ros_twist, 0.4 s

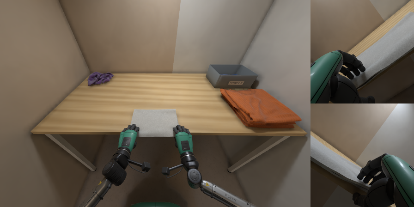R 458 -111 0, 77 6 -64, 64 5 77, 28, tips 15 28 124, 21 70 126, 4 70 126, -12 66 122, -28 69 109. L 441 104 0, 56 -4 -82, -82 8 -57, 53, tips 15 -14 125, 21 -82 126, 4 -81 125, -13 -80 122, -28 -78 109. Base. Head 0 34. Camera 142 0 504, 75 0 -66, 0 -100 0

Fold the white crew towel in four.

right_twist: {linear: {x: -0.009, y: 0.001, z: 0.015}, angular: {x: 0.00, y: 0.00, z: 0.00}}
right_gripper: {position: 0.016}
right_thumb: {thumb_x: 0.000, thumb_y: 0.011, thumb_z: 0.000}
right_index: {index_x: 0.001, index_y: -0.016, index_z: 0.001}
right_middle: {middle_x: 0.000, middle_y: 0.000, middle_z: 0.000}
right_ring: {ring_x: 0.000, ring_y: -0.018, ring_z: 0.000}
right_little: {little_x: 0.000, little_y: -0.015, little_z: 0.000}
left_twist: {linear: {x: 0.004, y: 0.000, z: 0.090}, angular: {x: 0.02, y: 0.04, z: -0.10}}
left_gripper: {position: 0.032}
left_thumb: {thumb_x: 0.000, thumb_y: -0.005, thumb_z: 0.000}
left_index: {index_x: 0.000, index_y: 0.007, index_z: 0.001}
left_middle: {middle_x: 0.000, middle_y: 0.008, middle_z: 0.001}
left_ring: {ring_x: 0.000, ring_y: 0.006, ring_z: 0.000}
left_little: {little_x: 0.000, little_y: 0.003, little_z: -0.001}
cmd_vel: {linear: {x: 0.000, y: 0.000}, angular: {z: 0.000}}
head: {pan: 0.00, tilt: 0.00}
